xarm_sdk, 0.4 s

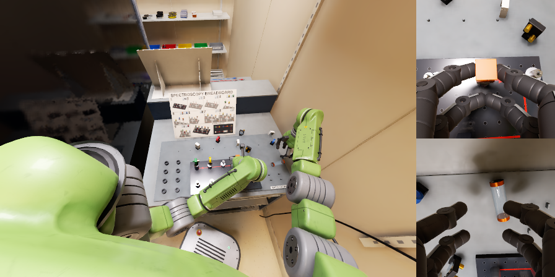R 642 -196 110, 0 0 -100, -89 -46 0, 39, tips 18 -27 147, 18 27 147, -18 28 147, -18 -27 147. L 490 18 107, 54 21 -82, 42 -91 4, 14, tips 18 15 146, 18 -15 146, -18 -5 143, -18 5 143. Base. Camera 102 28 765, 56 24 -79, 39 -92 0
right.set_servo_cartesian([641.6, -196.4, 110.5, -179.9, 0.0, -62.8])
right.set_gripper_position(262)
right.move_thumb(18.5, -27.3, 147.0)
right.move_index(18.4, 27.5, 146.9)
right.move_middle(-18.4, 27.6, 146.7)
right.move_ring(-18.4, -27.2, 146.9)
left.set_servo_cartesian([489.9, 18.4, 107.0, 177.1, -35.0, 26.2])
left.set_gripper_position(93)
left.move_thumb(17.7, 14.7, 145.7)
left.move_index(18.4, -15.1, 145.8)
left.move_middle(-18.4, -5.2, 142.6)
left.move_ring(-18.4, 5.3, 142.6)
base.move(0.0, 0.0, 0.0)

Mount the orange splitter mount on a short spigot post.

right.set_servo_cartesian([642.0, -196.3, 110.3, -180.0, 0.0, -62.8])
right.set_gripper_position(261)
right.move_thumb(18.5, -27.4, 146.9)
right.move_index(18.4, 27.3, 146.9)
right.move_middle(-18.4, 27.7, 146.7)
right.move_ring(-18.4, -27.3, 147.0)
left.set_servo_cartesian([490.2, 18.7, 106.2, 177.2, -35.0, 26.2])
left.set_gripper_position(111)
left.move_thumb(17.9, 15.8, 145.8)
left.move_index(18.4, -16.2, 145.8)
left.move_middle(-18.4, -6.3, 142.6)
left.move_ring(-18.4, 6.4, 142.6)
base.move(0.0, 0.1, 0.0)
